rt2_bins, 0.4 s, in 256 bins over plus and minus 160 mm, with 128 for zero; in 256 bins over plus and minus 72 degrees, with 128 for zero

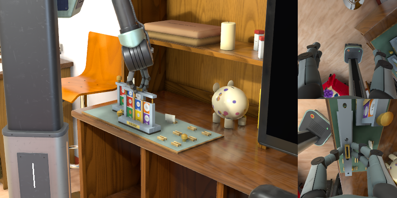R 341 -309 180, 3 -3 -100, 71 -70 5, 17, tips 0 -17 145, 12 16 146, -12 16 146. L 598 164 285, 0 0 -100, 0 -100 0, 126, tips 0 75 145, 12 -74 147, -12 -74 147. Base. Camera -1648 -490 741, 95 7 -29, 7 -100 0

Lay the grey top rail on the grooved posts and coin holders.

0 128 128 127 128 128 128 251 128 128 128 128 128 128 128 128 128 128 128 128 128 128 128 0 128 128 128 128 128 128 128 128 128 128 128 128
